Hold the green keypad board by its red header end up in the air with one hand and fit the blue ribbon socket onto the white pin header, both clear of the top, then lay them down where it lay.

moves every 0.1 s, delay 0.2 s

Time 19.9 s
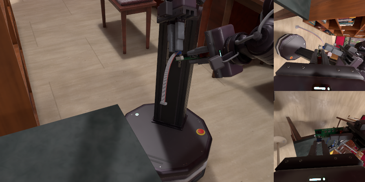C539 R529599413500577436553446435016e467505455 L538598405447554565472416547011e626520416

R500502500
R501502500
R501502500
R501503500499500499500
R501504499498500498500
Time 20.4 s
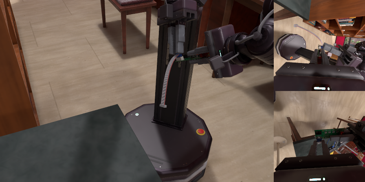C539 R529600412500578437554447435016e468506455 L538598405447554565472416547011e626520417

R502505498
R502505498498500499500
R502506498498500499500
R503506498498500498500
R503507497
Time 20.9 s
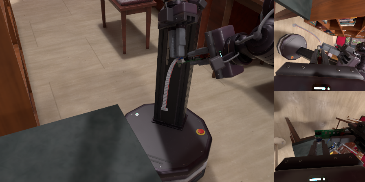C539 R530602411502576435553444436016e469508453 L538599405448556564470417548012e626520417

R502508497499499498500
R502508497498499498500
R502506498
R502505498
R502505498
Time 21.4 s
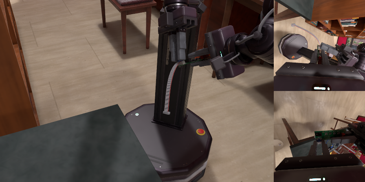C539 R531604410504573432552440439016e469509453 L538599404448558563469419549012e625519417

R502505499500500499500
hold
hold
hold
hold
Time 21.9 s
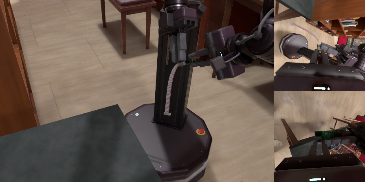C539 R531604409504573432551440439016e469509452 L539599404448558563468419549012e625519417

R501503500501500500500
R500501501502500501500
R499498502502500502500
R498496503502500502500
R498494504503500501500
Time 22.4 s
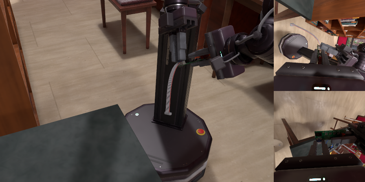C539 R531604410503574433552441438016e469509453 L538599405448557564469418549012e626520417

R498493505503500501500
R498494504502500501500
R498495503501500501500
R499496503
hold
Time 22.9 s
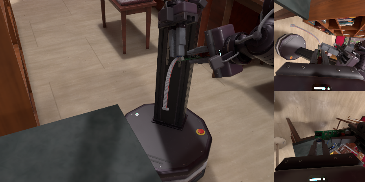C539 R530601411501577437553446435016e468507454 L538598406447554566472416547011e626520416

hold
hold
hold
R499498502499500500516
hold
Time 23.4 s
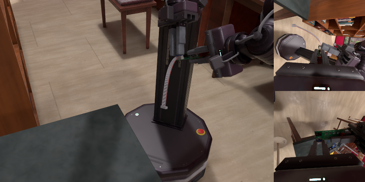C539 R530601412500578437554447435016e468507454 L538598406447554566473416547011e626521417

hold
hold
hold
hold
R500500501501499499500
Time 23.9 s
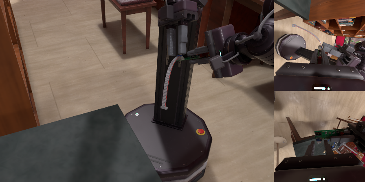C539 R529600412500577436554446435032e468506454 L538598405447554565472416547011e626520416

R500500501502498498500
R501501502504496495500
R501502502507494492500
R502503502509492490500
R503503502511489487500
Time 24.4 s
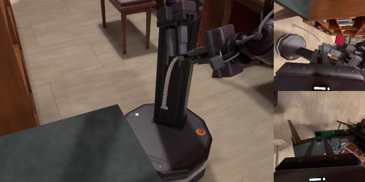C539 R530601412510581442554447435032e459509456 L538598405447554565472416547011e626520416

R503502502511489486500
R503500502509490488500
R503500502507492491500
R502500502505495495500
R501500502503498497468
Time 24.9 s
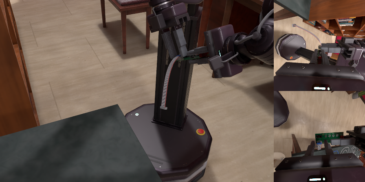C539 R532602412537585461554447435032e440518461 L537598405447554565472416547011e626520417

R500499501
hold
hold
hold
hold
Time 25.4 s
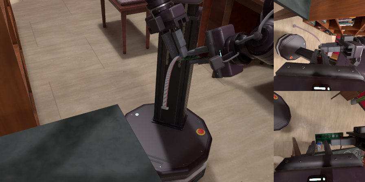C539 R532602412540585464554447434020e438520462 L538598405447554565472416547011e626520417

hold
hold
hold
hold
hold
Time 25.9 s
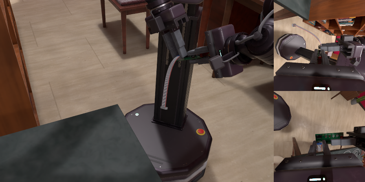C539 R532602412540585464554447434020e438520462 L538598405447554565472416547011e626520417

hold
hold
hold
hold
L499499502500500500519
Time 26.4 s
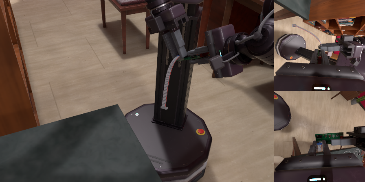C539 R532602412540585464554447434020e438520462 L538598405447554565472416547011e626520417

hold
hold
hold
hold
hold
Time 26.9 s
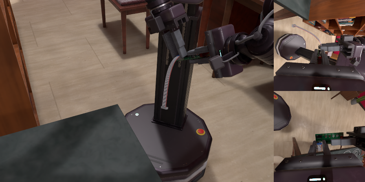C539 R532602412540585464554447434020e438520462 L538598405447554565472416547024e626520417

L500499501
L502497498
L505494495
L510489490
L514485484
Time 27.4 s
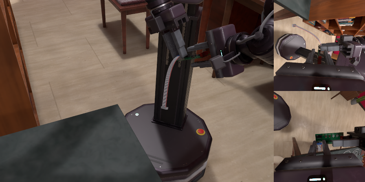C539 R532602412540585464554447434020e438520462 L539597404447554565472416547030e626520417

R495500500501503500500 L517481479
R488500497503506499500 L520478476
R478501492507512498500 L519479477
R468502487510518497500 L515482482
R459502483513523497500 L511487488
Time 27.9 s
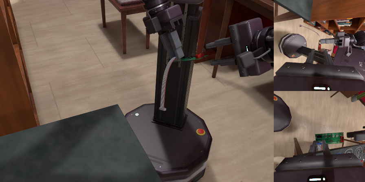C539 R527603410537586465546450426020e436520463 L549587392447554565472416547030e624513419

R453502480514526497500 L506492494
R451503480514528497500 L503496498
R451503480513529497500e494502505
R451503480512530498500
R451502479512530498500
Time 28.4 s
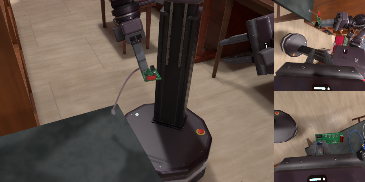C539 R502605399528592472499472404020e430523468 L552583387447554565472416547030e622511419

R451502479512530499500
R450503480511530500500 L499499501
R451503480509530500500
R452502480508530500500
R457506481508528501500
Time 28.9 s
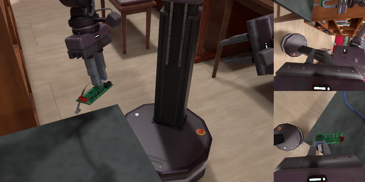C539 R474607387516597481444493417020e430525466 L552583387447554565472416547030e622511419

R465511482506524502500
R477518483504517502500
R490526485502510501500
R500533487 L500499502
R506536488499501500500
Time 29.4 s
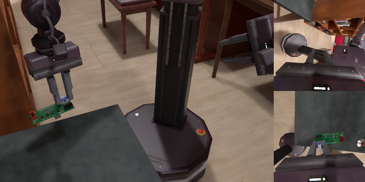C539 R458615376508599487416500445020e438531458 L552583387447554565472416547030e622511419

R508536488
R508535489
R507531491
R506526493
R504520495
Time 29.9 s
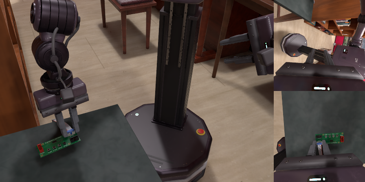C539 R462635369508599487416500446020e448543450 L552583387447554565472416547030e622511419

R502515498
R501510500
R501507501
R500503502
R500501503
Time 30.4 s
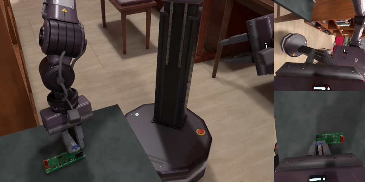C539 R463643367508599486416499446020e453549448 L552583387447554565472416547030e622511419

hold
hold
hold
hold
L499499501
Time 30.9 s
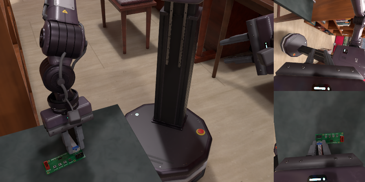C539 R463643367508599486416499446020e453549448 L552583387447554565472416547030e622511419

hold
hold
R500499502
hold
hold
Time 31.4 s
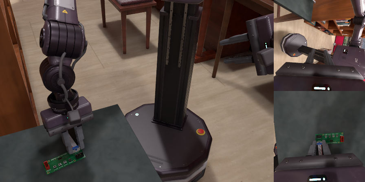C539 R463643367508599486416499446020e453549448 L552583387447554565472416547030e622511419

hold
R500499503499500500512
hold
R499499502500500500500
hold
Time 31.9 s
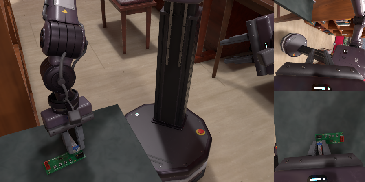C539 R464643367508599486416499446020e453549448 L552583387447554565472416547030e622511419

hold
R499495503
R499490504
R500478507
R501466510501500500500
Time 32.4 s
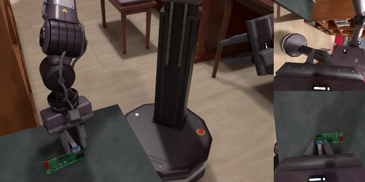C539 R463641367508599486416499446032e452548448 L552583387447554565472416547030e622511419

R501460512
R502461514
R501470513
R500480509
R500490505
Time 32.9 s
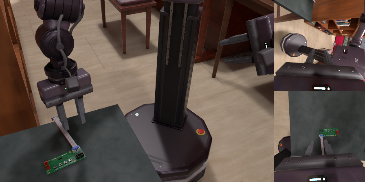C539 R464623372508599486416499446032e444536453 L552583387447554565472416547030e622511419

hold
hold
hold
R499499502
hold
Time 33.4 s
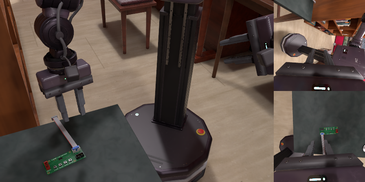C539 R464620373508599487416500446032e443534454 L552583387447554566472416547030e622511419

hold
hold
hold
hold
hold
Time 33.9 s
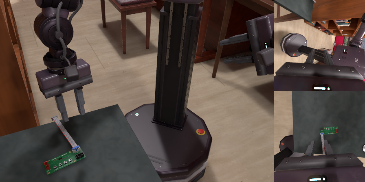C539 R464620373508599487416500446032e443534454 L552583387447554565472416547030e622511419

hold
hold
hold
hold
hold
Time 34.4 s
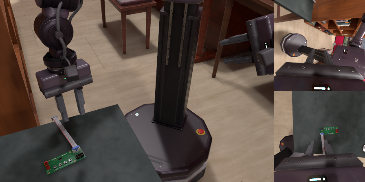C539 R464620373508599487416500446032e443534454 L552583387447554565472416547030e622511419

done
